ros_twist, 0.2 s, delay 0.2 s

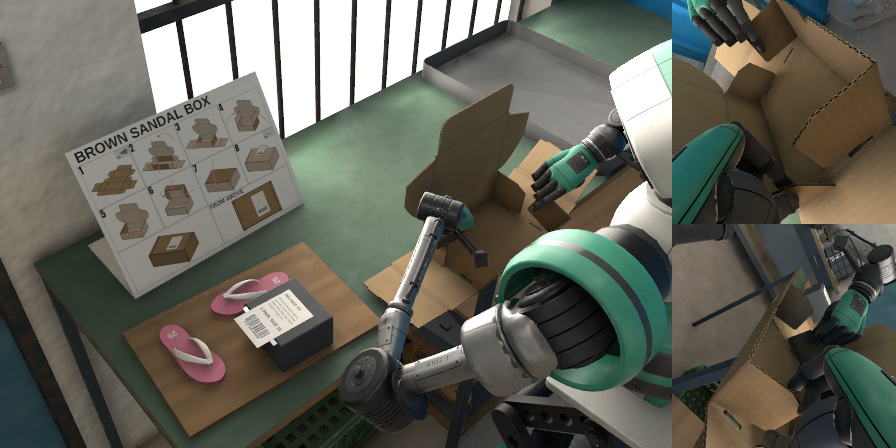R 356 -259 886, 40 19 -90, -7 98 17, 15, tips 15 26 124, 15 68 125, 6 43 74, -10 40 66, -21 39 60. L 419 -22 877, 39 3 -92, -2 100 2, 0, tips 14 -39 124, 17 -50 125, 6 -45 63, -10 -43 56, -22 -42 51. Base. Camera -189 792 1867, 54 -48 -69, -66 -75 1

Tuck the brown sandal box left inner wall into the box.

right_twist: {linear: {x: 0.000, y: 0.000, z: 0.000}, angular: {x: 0.00, y: 0.00, z: 0.00}}
right_gripper: {position: 0.006}
right_thumb: {thumb_x: 0.001, thumb_y: 0.008, thumb_z: 0.000}
right_index: {index_x: 0.000, index_y: -0.013, index_z: 0.001}
right_middle: {middle_x: 0.000, middle_y: 0.000, middle_z: 0.000}
right_ring: {ring_x: 0.000, ring_y: 0.000, ring_z: 0.000}
right_little: {little_x: 0.000, little_y: 0.000, little_z: 0.000}
left_twist: {linear: {x: 0.000, y: 0.000, z: 0.000}, angular: {x: 0.00, y: 0.00, z: 0.00}}
left_gripper: {position: 0.001}
left_thumb: {thumb_x: 0.000, thumb_y: 0.000, thumb_z: 0.000}
left_index: {index_x: 0.000, index_y: 0.000, index_z: 0.000}
left_middle: {middle_x: 0.000, middle_y: 0.000, middle_z: 0.000}
left_ring: {ring_x: 0.000, ring_y: 0.000, ring_z: 0.000}
left_little: {little_x: 0.000, little_y: 0.000, little_z: 0.000}
cmd_vel: {linear: {x: 0.000, y: 0.000}, angular: {z: 0.00}}
